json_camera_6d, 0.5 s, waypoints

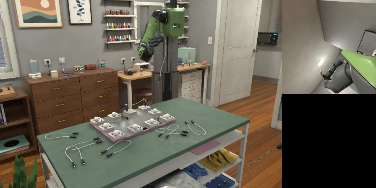R 132 -346 1386, 82 -29 -49, -55 -13 -83, 0, tips 15 37 124, 16 58 125, 7 45 63, -10 43 56. Base. Camera 1415, -2 -96 -29
{"arm": {"position": [0.132, -0.346, 1.386], "rotation": [-0.171, -0.949, 0.264, -0.545, -0.132, -0.828], "gripper": 0.000, "thumb": [0.015, 0.037, 0.124], "index": [0.016, 0.058, 0.125], "middle": [0.007, 0.045, 0.063], "ring": [-0.010, 0.043, 0.056]}, "base": [0.000, 0.000, 0.000]}

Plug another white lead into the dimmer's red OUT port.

{"arm": {"position": [0.192, -0.364, 1.380], "rotation": [-0.286, -0.918, 0.274, -0.549, -0.077, -0.832], "gripper": 0.000, "thumb": [0.017, 0.049, 0.120], "index": [0.018, 0.047, 0.121], "middle": [0.007, 0.045, 0.062], "ring": [-0.010, 0.043, 0.056]}, "base": [0.000, 0.000, 0.000]}
